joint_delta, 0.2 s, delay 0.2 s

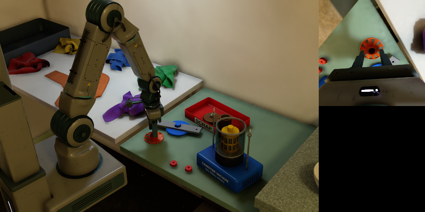R joints -1 23 0 135 -1 21 29, 407 -1 820, 0 0 -100, 45 89 0, 46. Torso joints 470. Base. Camera -426 -1059 1792, 54 65 -54, 75 -66 -5

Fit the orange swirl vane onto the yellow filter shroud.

R501518499502501480498500 B500500500
